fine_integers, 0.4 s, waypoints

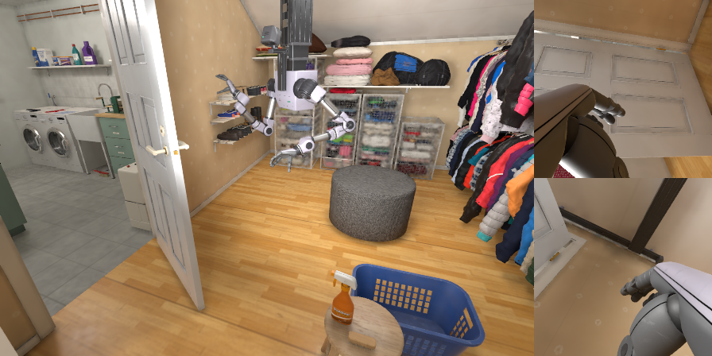R 453 -346 1269, 79 -62 2, -10 -9 99, 96, tips 15 -12 123, 26 104 125, 5 107 125, -16 106 122, -40 103 103. L 305 325 803, 64 34 -69, -60 78 -17, 96, tips 15 12 123, 26 -105 124, 5 -106 125, -16 -106 122, -40 -102 103. Base. Camera 1058 1648 1394, -41 -82 -40, -89 45 -2
45278,-34591,126942,14867,6078,8122,9600,1501,-1233,12297,2582,10445,12478,500,10663,12518,-1611,10625,12172,-3983,10252,10289,30475,32503,80339,-8300,21843,1190,9600,1506,1200,12308,2592,-10544,12443,500,-10621,12530,-1612,-10638,12167,-3973,-10206,10316,0,0,0

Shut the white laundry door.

45306,-34605,126964,14861,6101,8137,9600,1499,-1201,12307,2592,10644,12438,500,10631,12533,-1610,10615,12175,-3972,10200,10320,30530,32464,80336,-8320,21829,1212,9600,1500,1195,12310,2592,-10540,12445,500,-10616,12531,-1612,-10641,12165,-3972,-10203,10318,7610,-7064,2419
